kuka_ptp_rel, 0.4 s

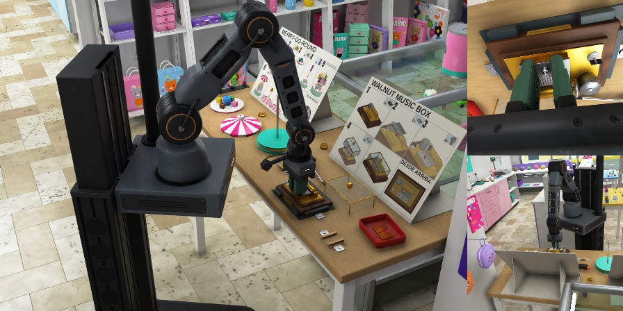R joints -18 35 130 0 15 165, 375 103 60, -1 0 -100, -54 84 0, 18. Torso joints 586. Base. Camera 400 -1330 1027, -13 85 -51, 99 13 -3

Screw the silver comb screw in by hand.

PTP_REL {A1 -0.12, A2 -0.18, A3 0.05, A4 -0.65, A5 0.14, A6 -24.15}
GRIP(15.7)
